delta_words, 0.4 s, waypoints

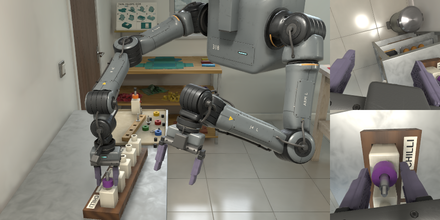R -203 654 1012, -1 100 0, -100 -1 0, 48. L 23 498 809, -27 94 -20, -89 -17 42, 94. Camera 1640, 0 36 93, 100 1 0

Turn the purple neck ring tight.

R right 0 tipaway 0 close 48 L right 0
